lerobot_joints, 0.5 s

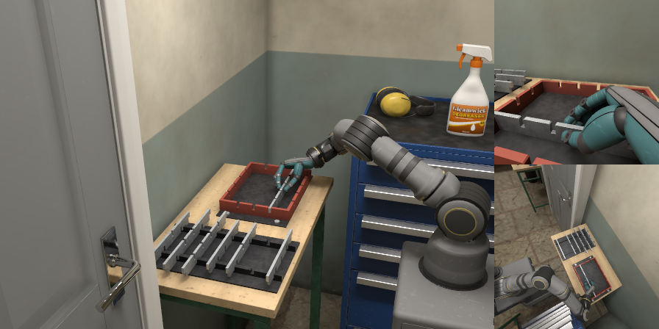R joints 8 59 -55 88 108 94 -68, 517 -196 32, 17 73 -66, 99 -11 12, 5, tips 13 30 104, 20 48 105, 5 48 105. Torso joints 462. Base. Camera 173 1078 731, 30 -85 -43, -95 -32 -2
{"j1.pos": 8.3, "j2.pos": 58.6, "j3.pos": -54.6, "j4.pos": 87.7, "j5.pos": 108.3, "j6.pos": 93.8, "j7.pos": -68.4, "grip.pos": 6, "thumb_x.pos": 13.1, "thumb_y.pos": 30.0, "thumb_z.pos": 103.8, "index_x.pos": 20.1, "index_y.pos": 47.8, "index_z.pos": 105.3, "middle_x.pos": 5.5, "middle_y.pos": 47.7, "middle_z.pos": 105.2, "t1.pos": 462.1, "forward.pos": 0.0, "left.pos": 0.0, "turn_left.pos": 0.0}

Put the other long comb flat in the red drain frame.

{"j1.pos": -5.5, "j2.pos": 48.5, "j3.pos": -58.5, "j4.pos": 95.3, "j5.pos": 105.7, "j6.pos": 87.9, "j7.pos": -62.7, "grip.pos": 21, "thumb_x.pos": 13.1, "thumb_y.pos": 24.2, "thumb_z.pos": 104.0, "index_x.pos": 20.2, "index_y.pos": 54.3, "index_z.pos": 105.3, "middle_x.pos": 5.5, "middle_y.pos": 54.3, "middle_z.pos": 105.2, "t1.pos": 460.9, "forward.pos": 0.0, "left.pos": -0.1, "turn_left.pos": 0.0}
